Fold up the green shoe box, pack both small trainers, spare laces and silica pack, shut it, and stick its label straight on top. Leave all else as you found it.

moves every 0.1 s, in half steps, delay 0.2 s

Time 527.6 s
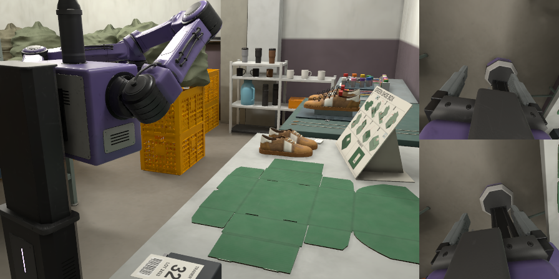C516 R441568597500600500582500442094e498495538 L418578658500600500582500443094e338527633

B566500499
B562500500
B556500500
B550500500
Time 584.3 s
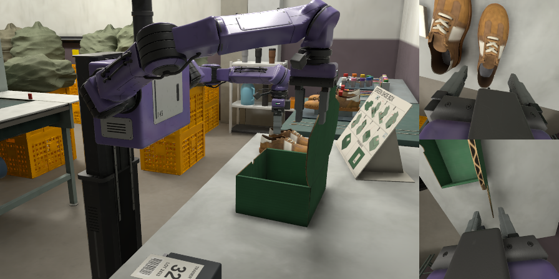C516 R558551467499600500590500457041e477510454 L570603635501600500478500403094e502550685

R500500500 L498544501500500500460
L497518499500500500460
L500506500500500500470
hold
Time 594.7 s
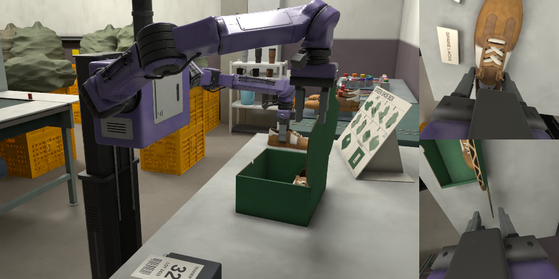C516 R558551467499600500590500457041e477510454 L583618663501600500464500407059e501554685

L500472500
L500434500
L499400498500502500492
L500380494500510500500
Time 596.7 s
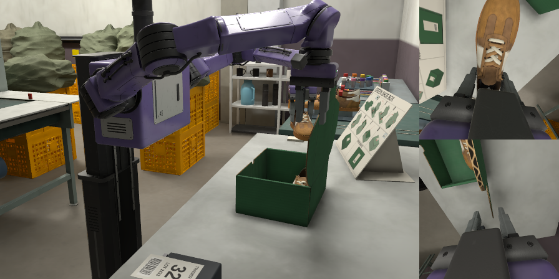C516 R558552467499600500590500457041e477510454 L585584600500600501400500509054e530523663

L449500389499532498500
L442502392
L438502393
L434502395498500501500e522478426
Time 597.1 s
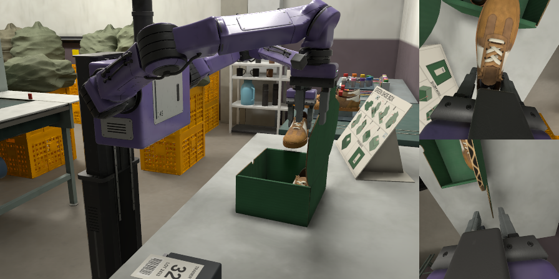C516 R558552467499600500590501457041e477510455 L578584578501600501409500541054e538518651

L434502395e520482425
L434502395e518484420
L435502397e513482413
L435502397e507484409
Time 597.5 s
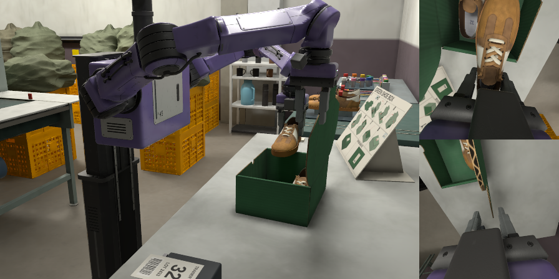C516 R558551467499600500590500457041e477510455 L567585559501600501410500543054e542514637

L437502402e502488413
L458502433
L481500469
hold
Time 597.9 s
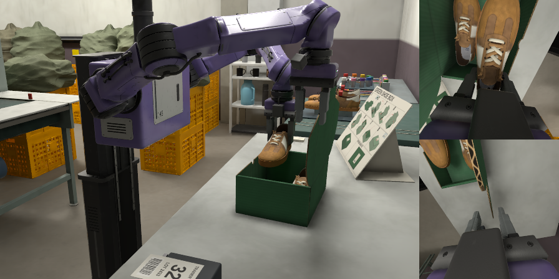C516 R558552467499600500590501457041e477510455 L554586540501600501410500543054e543511620

hold
L501498502498500501500
hold
L499504498
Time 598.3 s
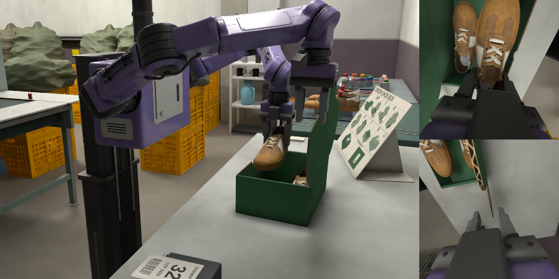C516 R558552467499600500590501457041e477510455 L552586536501600500410501543054e543510617

L500536500
L501574502
L501600502e520548486
L502606499e520552486
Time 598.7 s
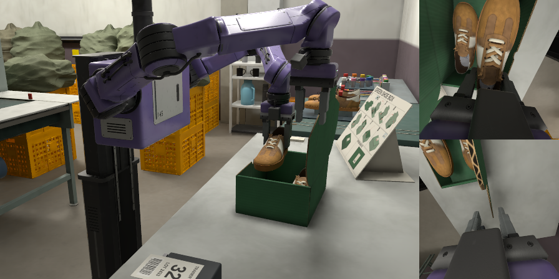C516 R558552467499600500590500457041e477510455 L552588536501600500410501543054e544511616

L500606500e518554480
L500600500e514552481
L498572501
L498538501
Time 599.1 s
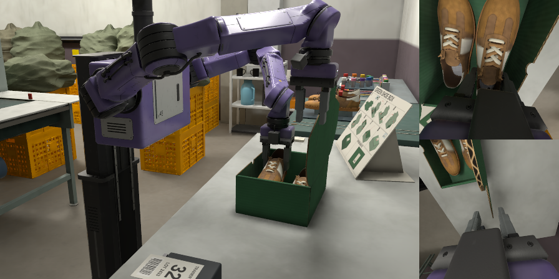C516 R559552467499600500590501457041e477510454 L552607536500600500410500543054e547520613

L500512500
L500504500500500500514
L500504500
hold
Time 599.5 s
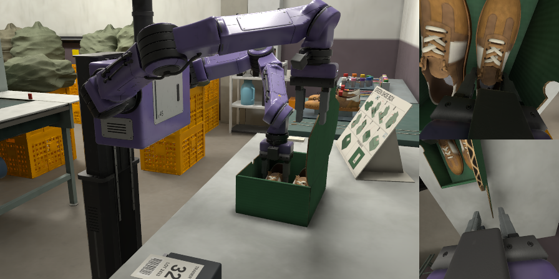C516 R558552467499600500590501457041e477510455 L552617536501600500410501543054e548525611

hold
hold
hold
L500494500
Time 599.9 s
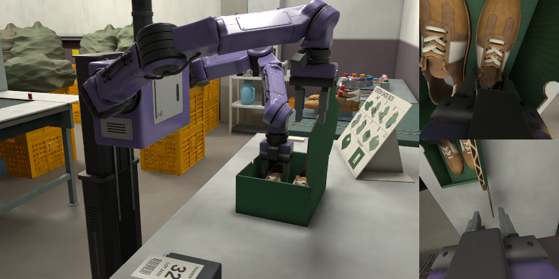C516 R558551467499600500590500457041e477510455 L552617536501600500410501543055e548525611

L498458501
L498418501e490458517
L498392501e485448523
L500390506e484450526
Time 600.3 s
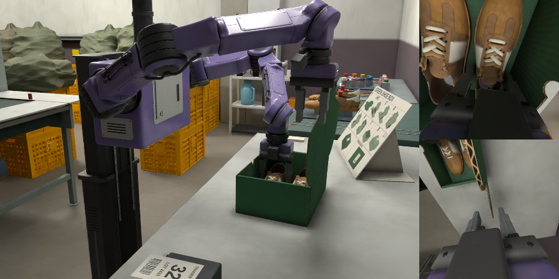C516 R558552467499600500590501457041e477510455 L552615536500600500410500543068e548524612

L514402531e484456545
L529420562500498500500e485468571
L543450591500490500500e484484590
L550474609501478502497e482496600
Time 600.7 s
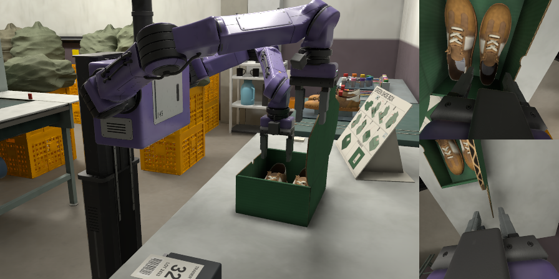C516 R558552467499600500590501457041e477510455 L553596537501600500410501543068e545515617

L556494620501466502500e479506599
L556498620503460501500e475512598
L554502620502456499500
L553502621502456499500
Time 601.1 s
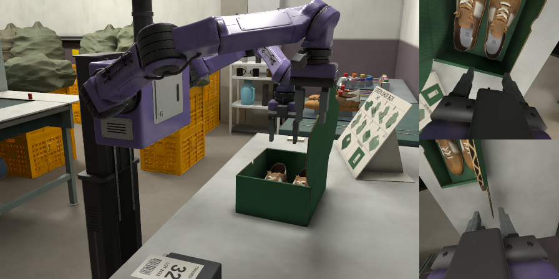C516 R558552467499600500590501457041e477510455 L562589556500600499405501532065e542513635

L552504624502456499500
L548506625502456499496e460530583
L543510625500456500500e456536580
L538510627501456502500e453542577
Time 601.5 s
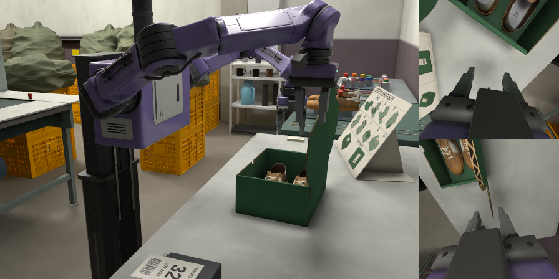C516 R558552467499600500590501457041e477510455 L572589578501600499400501505065e536516653

L536512628503456501500e452544569
L534512629503456501497e452548562
L536512628502456499500
L536512628502456499500
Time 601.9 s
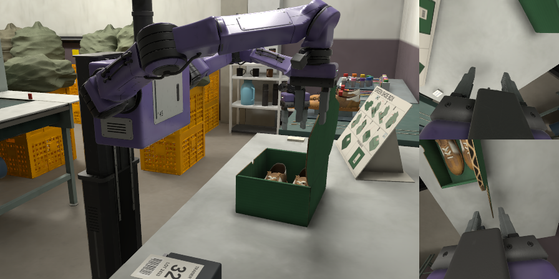C516 R558552467499600500590501457041e477510454 L579590601500600499403500477061e527524667

L534512629502456499500
L534512629503456501500
L534512629503454501500
L534514629503454501500
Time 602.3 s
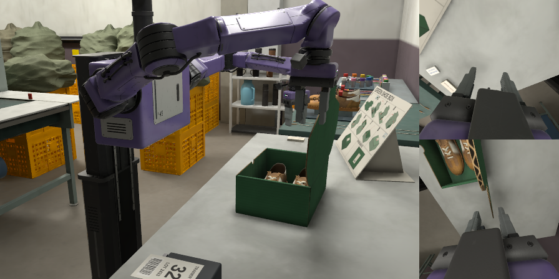C516 R558552467499600500590501457041e477510454 L586592625501600499413500451058e519533676

L534514629502456499500
L534518629502456499500
L533526627502456499500
L532538623502456499500
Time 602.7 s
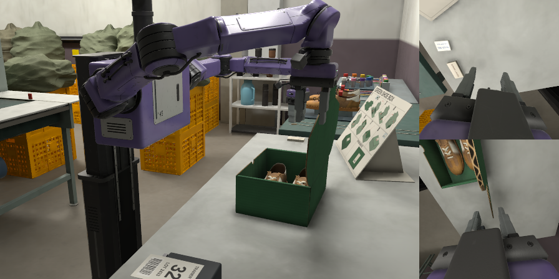C516 R558552467499600500590501457041e477510454 L592594648500600499431500428058e514539680

L531554617502456499500
L529564605502458499500
L519548570502470499500
L510522535
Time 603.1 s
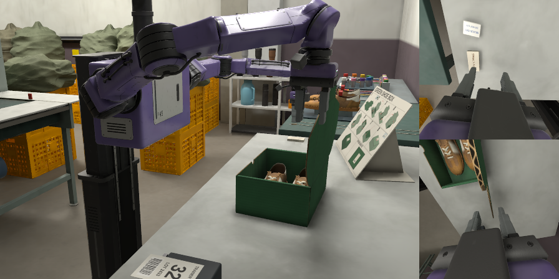C516 R558551467499600500590500457041e477510454 L598600671501600499453499412058e514539680

L502504510
hold
hold
hold
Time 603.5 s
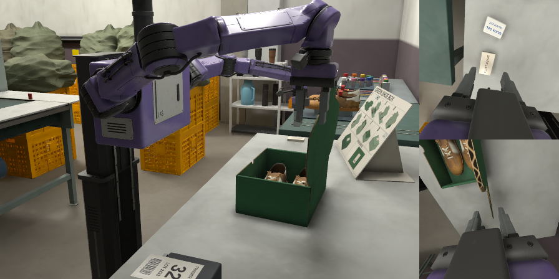C516 R558552467499600500590500457041e477510454 L601606680501600499465500406058e517537678

hold
hold
L500502500
hold
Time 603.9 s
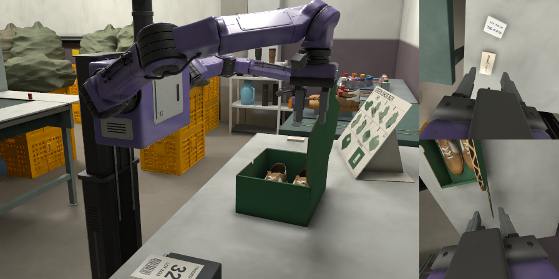C516 R558552467499600500590501457041e477510455 L600606680501600500465500406058e517537678

hold
hold
L501532502
L499564503
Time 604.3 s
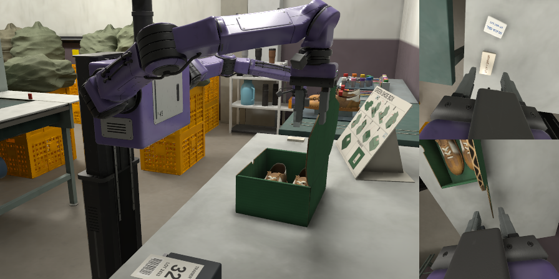C516 R558552467499600500590501457041e477510455 L601607680501600500465500406058e517537678

L497588503
L499586503
L499562503
L499532503
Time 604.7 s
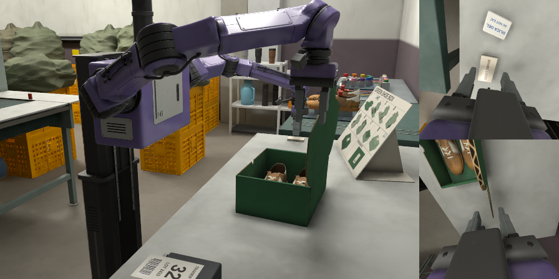C516 R558552467499600500590500457041e477510454 L600619680501600500465500406058e520537676

hold
L500502500
hold
L500500500500500500477
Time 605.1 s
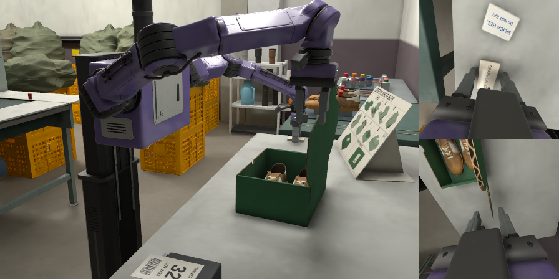C516 R558551467499600500590500457041e477510454 L600625681501600500465500406058e522538674

L500500500
hold
hold
L500494500
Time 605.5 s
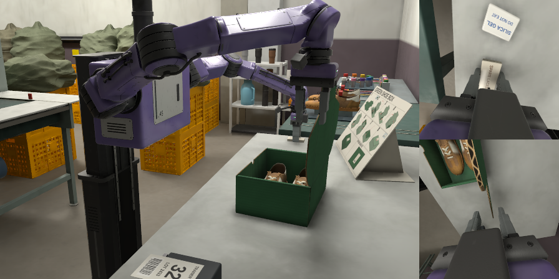C516 R558552467499600500590501457041e477510455 L600625681501600500465500406039e522538674

L500482500500500500495
L499454498
L497416499e470502523
L497386493e467506524
L493376481
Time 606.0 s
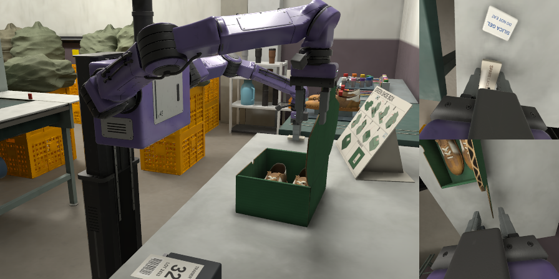C516 R559552467499600500590501457041e477510455 L600622681501600500465500406039e521537675

L487390456
L480418422501502502500
L474448396
L472472380501504502500
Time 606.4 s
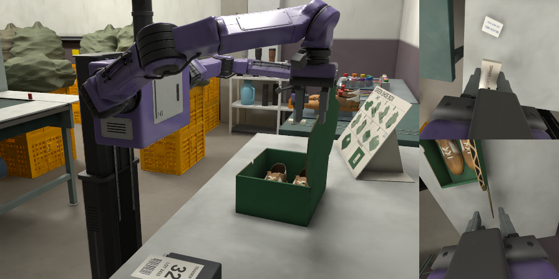C516 R558551467499600500590501457041e477510455 L599600677502600500465500406039e515539679

L469486374
L469492373
L469494373498502501500
L468496371
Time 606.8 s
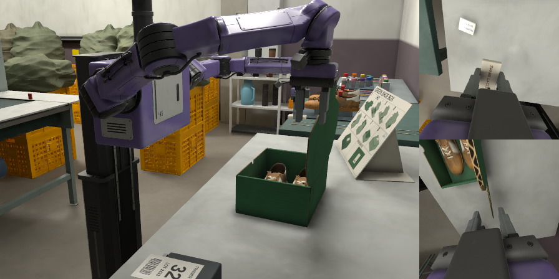C516 R558552467499600500590501457041e477510455 L594593656501600501463502407039e513539680

L466496371498504501500
L466496371
L467496373
L469498373499502503500
